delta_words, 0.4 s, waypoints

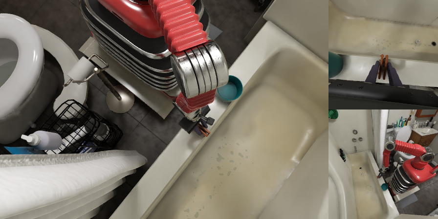R 166 1309 97, 30 91 -27, -67 0 -75, 30. Camera 1749, 0 99 14, 100 0 0

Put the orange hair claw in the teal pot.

R up 13 tipaway 0 close 30
